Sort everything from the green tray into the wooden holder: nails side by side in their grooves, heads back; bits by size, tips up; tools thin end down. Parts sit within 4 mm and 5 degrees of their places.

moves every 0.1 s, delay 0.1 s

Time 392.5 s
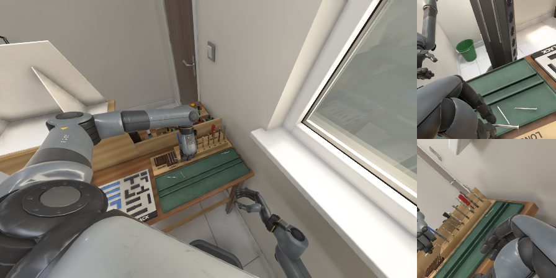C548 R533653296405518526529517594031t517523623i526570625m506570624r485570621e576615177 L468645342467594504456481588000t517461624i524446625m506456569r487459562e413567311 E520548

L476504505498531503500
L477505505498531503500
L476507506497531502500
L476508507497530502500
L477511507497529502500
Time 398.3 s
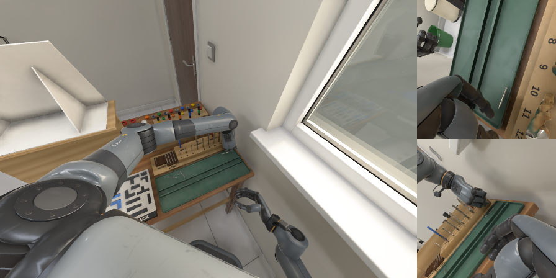C548 R533653296405518526529517594031t517523623i526570625m506570624r485570621e576615178 L531654370534580550490450586008t516471624i525436625m506456575r487460567e447582318 E520548

L500506500
L500512501500500499500
L499515501
L499514501
L500511500
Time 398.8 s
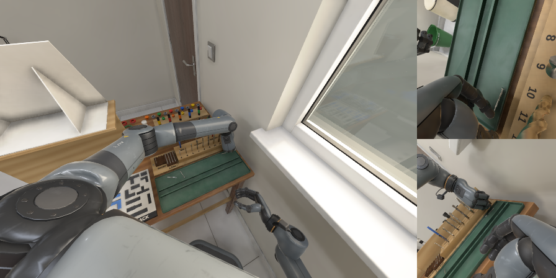C548 R533653296405518526529517594031t517523623i526570625m506570624r485570621e576615177 L531658370534580549490451587008t516471624i525436625m506456575r487460567e448584317 E520548

L500506499
L500502498
L501501497i500499500
L502501495
L502501493i500498500
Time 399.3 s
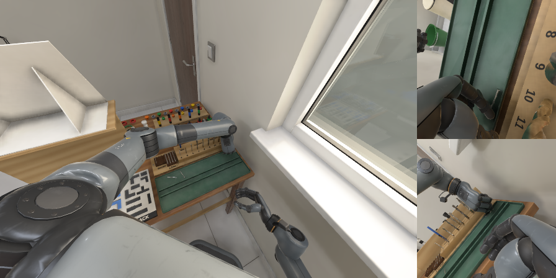C548 R533653296405518526529517594031t517523623i526570625m506570624r485570621e576615178 L531662370534580550490451586008t516471624i525437625m506456575r487460567e449586316 E520548

L501500493
L501500493i500497500
L501500493
L500501493i500497500
L500500493
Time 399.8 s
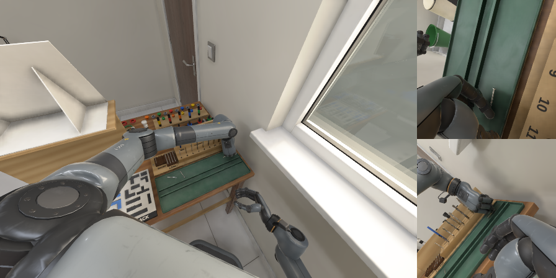C548 R533653296405518526529517594031t517523623i526570625m506570624r485570621e576615178 L532662366534580550490451586008t516471624i525437624m506456575r487460567e447586316 E520548

L499500493i500497501
L498501493
L497501493
L497501493
L497501494
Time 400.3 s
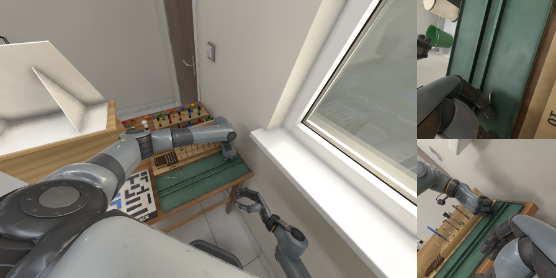C548 R533653296405517526529517594031t517523623i526570625m506570624r485570621e576615178 L531662362534580550490451586008t516471624i525437624m506456575r487460567e444587315 E520548

L497501494
L498501495i500496501e495497501
L498500497
L499500499
hold
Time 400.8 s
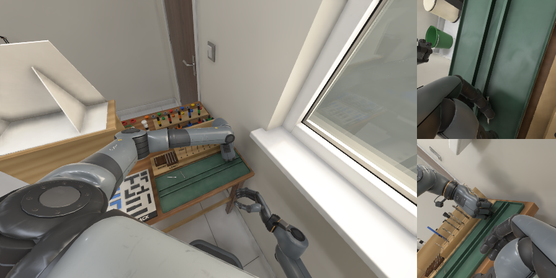C548 R533653296405517526529517594031t517523623i526570625m506570624r485570621e577615178 L530661360534580550490451586008t516471624i525437625m506456575r487460567e441586315 E520548

Li500496501
L500501500
hold
L500500500
L501495500500499500500
L502487500499498500500
L505478500496492500500i500499501
L507474501492486501500i500502500
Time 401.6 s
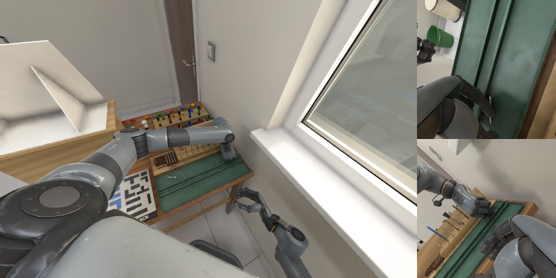C548 R533653296405518526529517594031t517523623i526570625m506570624r485570621e577615177 L530659359533580550489451587010t516471624i525433626m506456575r487460567e441585315 E520548

L508478501490481501500i500503499
L509485502490478500500
L506498502492479498500
L503508501495483497500
L500512499498490498500
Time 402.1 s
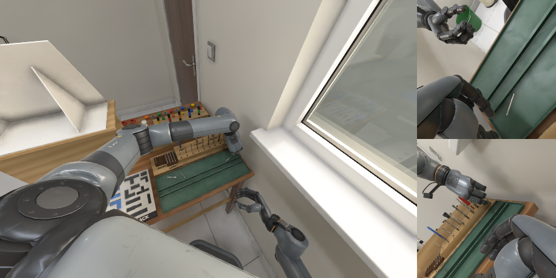C548 R533653296405517526529517594031t517523623i526570625m506570624r485570621e576615177 L533650360517588545459465584009t516471624i525436625m506456575r487460567e443584317 E520548

L499510500500496499500
L499507500
hold
L500500500500500500500
hold
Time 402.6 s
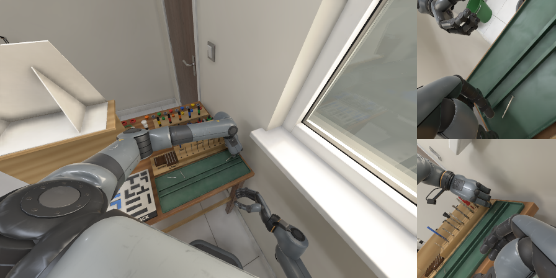C548 R533653296405518526529517594031t517523623i526570625m506570624r485570621e576615177 L533655360514588544450468580009t516471624i525436625m506456575r487460567e443586315 E520548

hold
L500505500
L500511500500500499500
L500514500
L500514500
L501511499
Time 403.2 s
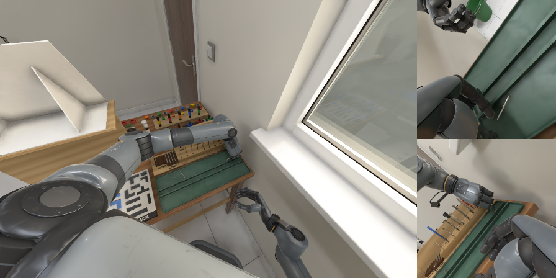C548 R533653296405518526529517594031t517523623i526570625m506570624r485570621e577615177 L533659360515588544450468580009t516471624i525436625m506456575r487460567e444588314 E520548

L500506500
L499502501
L498502502
L496501503
L495501505
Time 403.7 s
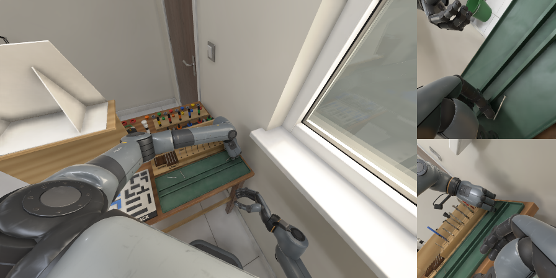C548 R533653296405518526529517594031t517523623i526570625m506570624r485570621e577615178 L533661360515588544450468580008t516471624i525437625m506456575r487460567e445589314 E520548

L495501505
L496500505
L496500504
L497500503
L498500502i500499501
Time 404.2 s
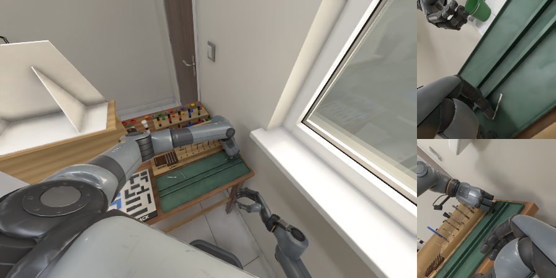C548 R533653296405517526529517594031t517523623i526570625m506570624r485570621e576615178 L530662363515588544450468580009t516471624i525436625m506456575r487460567e444588314 E520548

L499500502
hold
hold
L500501500
hold
hold
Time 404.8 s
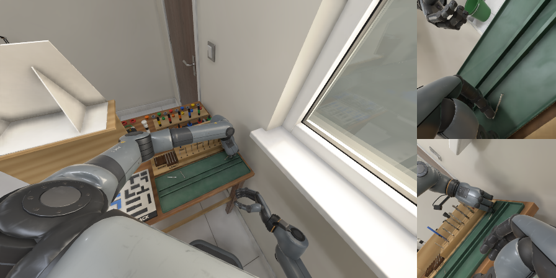C548 R533653296405518526529517594031t517523623i526570625m506570624r485570621e577615178 L530661363515588544450468580009t516471624i525436625m506456575r487460567e444588314 E520548

L500495500
L500489500499499500500i500500499
L501485500497493501500i500500499
L501486500494486502500
L502489500491480502500
L503493500489476502500
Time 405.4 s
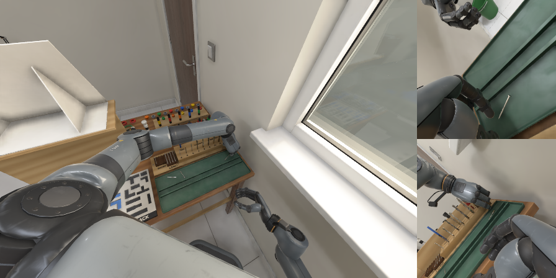C548 R533653296405518526529517594031t517523623i526570625m506570624r485570621e577615177 L530656363509591541442471576009t516471624i525436625m506456575r487460567e444587315 E520548

L502496501489475501500
L502499501490477500500e501499500
L501501500491480499500
L500501500493484499500
L500502500496490499500
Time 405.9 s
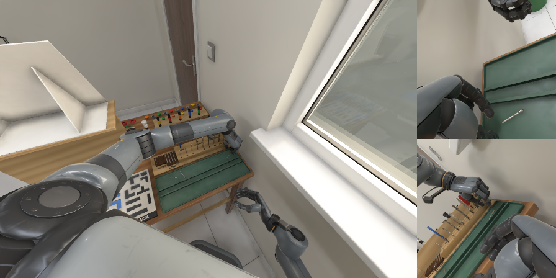C548 R533653296405518526529517594031t517523623i526570625m506570624r485570621e576615177 L530655363494597525416481552009t516471624i525435625m506456575r487460567e445587315 E520548

L500501501498494499500
hold
hold
L500500500500500500500
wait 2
Lt500504501i500494502
Lt500517502i502481503
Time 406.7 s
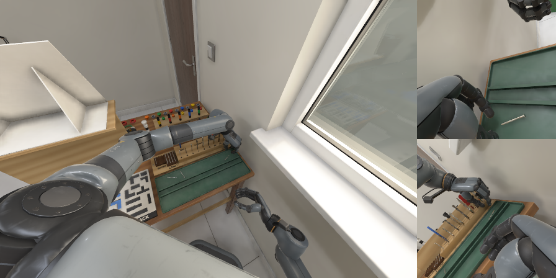C548 R533653296405518526529517594031t517523623i526570625m506570624r485570621e576615177 L530655363492598518409485540009t516471624i525435625m506456575r487460567e445588315 E520548

Lt501530500i503469501
Lt501535497i503469498
Lt500527496i502477496
Lt500515497
hold
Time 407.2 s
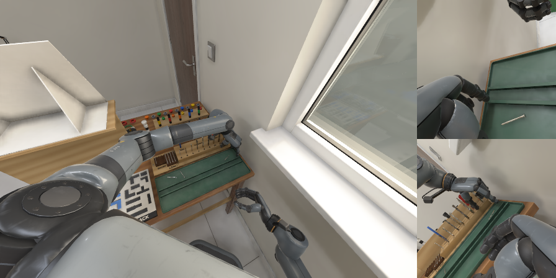C548 R533653296405518526529517594031t517523623i526570625m506570624r485570621e576615177 L530655363492598518410485540062t517507623i529399625m506456575r487460567e445588315 E520548

hold
Lt500498500i499507501
Lt500493501i499512501
Lt500488501i499515499
Lt500486499i499512495
